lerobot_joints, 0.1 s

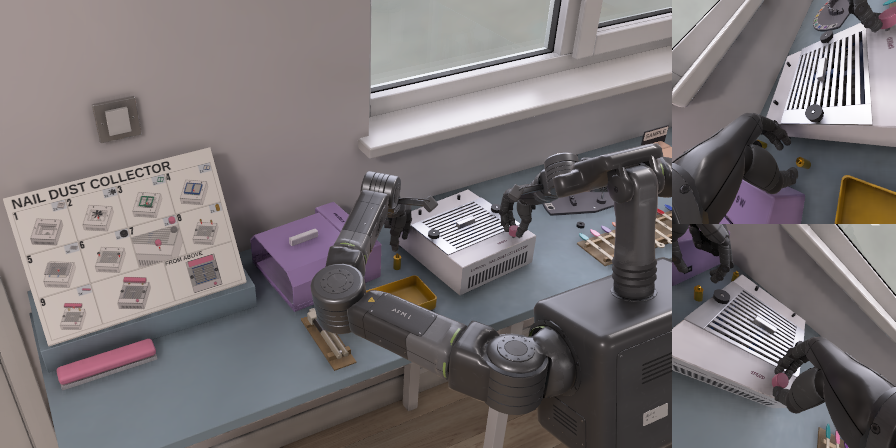R joints 111 44 -85 115 63 -85 72, 548 -139 109, 0 0 -100, 100 1 0, 14, tips 14 31 124, 25 60 125, 6 60 125, -10 43 56, -22 42 51. L joints 103 33 -80 79 86 -62 1, 660 100 82, 0 0 -100, -71 70 0, 35, tips 15 -22 124, 24 -71 125, 6 -72 125, -10 -41 66, -21 -39 60. Torso joints 128. Base. Camera -550 809 1099, 75 -34 -57, -43 -90 -2
{"right_j1.pos": 110.6, "right_j2.pos": 43.6, "right_j3.pos": -84.6, "right_j4.pos": 115.4, "right_j5.pos": 63.0, "right_j6.pos": -84.7, "right_j7.pos": 71.7, "right_grip.pos": 15, "right_thumb_x.pos": 14.1, "right_thumb_y.pos": 30.6, "right_thumb_z.pos": 123.9, "right_index_x.pos": 24.5, "right_index_y.pos": 60.1, "right_index_z.pos": 124.9, "right_middle_x.pos": 5.8, "right_middle_y.pos": 59.7, "right_middle_z.pos": 125.2, "right_ring_x.pos": -9.9, "right_ring_y.pos": 43.1, "right_ring_z.pos": 55.7, "right_little_x.pos": -21.6, "right_little_y.pos": 41.5, "right_little_z.pos": 51.0, "left_j1.pos": 102.8, "left_j2.pos": 32.6, "left_j3.pos": -79.6, "left_j4.pos": 78.5, "left_j5.pos": 85.7, "left_j6.pos": -61.8, "left_j7.pos": 1.1, "left_grip.pos": 36, "left_thumb_x.pos": 15.0, "left_thumb_y.pos": -21.6, "left_thumb_z.pos": 124.1, "left_index_x.pos": 23.8, "left_index_y.pos": -71.3, "left_index_z.pos": 125.3, "left_middle_x.pos": 6.3, "left_middle_y.pos": -71.9, "left_middle_z.pos": 125.4, "left_ring_x.pos": -10.1, "left_ring_y.pos": -40.6, "left_ring_z.pos": 66.2, "left_little_x.pos": -20.9, "left_little_y.pos": -39.3, "left_little_z.pos": 59.6, "t1.pos": 127.7, "forward.pos": 0.0, "left.pos": 0.0, "turn_left.pos": 0.0}

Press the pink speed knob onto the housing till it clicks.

{"right_j1.pos": 109.9, "right_j2.pos": 43.8, "right_j3.pos": -84.9, "right_j4.pos": 115.7, "right_j5.pos": 62.1, "right_j6.pos": -84.3, "right_j7.pos": 72.0, "right_grip.pos": 0, "right_thumb_x.pos": 16.7, "right_thumb_y.pos": 53.3, "right_thumb_z.pos": 115.9, "right_index_x.pos": 21.6, "right_index_y.pos": 49.6, "right_index_z.pos": 121.1, "right_middle_x.pos": 5.0, "right_middle_y.pos": 46.8, "right_middle_z.pos": 119.2, "right_ring_x.pos": -10.3, "right_ring_y.pos": 42.8, "right_ring_z.pos": 55.6, "right_little_x.pos": -20.9, "right_little_y.pos": 40.7, "right_little_z.pos": 51.8, "left_j1.pos": 102.8, "left_j2.pos": 32.6, "left_j3.pos": -79.6, "left_j4.pos": 78.5, "left_j5.pos": 85.7, "left_j6.pos": -61.7, "left_j7.pos": 1.2, "left_grip.pos": 36, "left_thumb_x.pos": 15.2, "left_thumb_y.pos": -21.6, "left_thumb_z.pos": 124.0, "left_index_x.pos": 23.9, "left_index_y.pos": -71.2, "left_index_z.pos": 125.3, "left_middle_x.pos": 6.3, "left_middle_y.pos": -71.7, "left_middle_z.pos": 125.9, "left_ring_x.pos": -10.1, "left_ring_y.pos": -40.8, "left_ring_z.pos": 66.2, "left_little_x.pos": -21.1, "left_little_y.pos": -39.7, "left_little_z.pos": 58.9, "t1.pos": 127.7, "forward.pos": -0.1, "left.pos": 0.0, "turn_left.pos": 0.0}
